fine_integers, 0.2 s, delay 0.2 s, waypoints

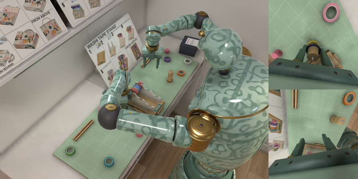R 502 -178 142, -1 0 -100, -92 -39 1, 60. L 505 105 58, -1 0 -100, 58 -81 -1, 45. Base. Camera 36 753 1048, 36 -58 -73, -85 -53 0
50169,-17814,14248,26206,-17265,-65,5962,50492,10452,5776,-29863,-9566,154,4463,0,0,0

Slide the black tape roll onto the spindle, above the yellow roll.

50151,-17831,14246,26208,-17255,-90,5962,50497,10465,5497,-29873,-9577,136,3464,23,56,-2
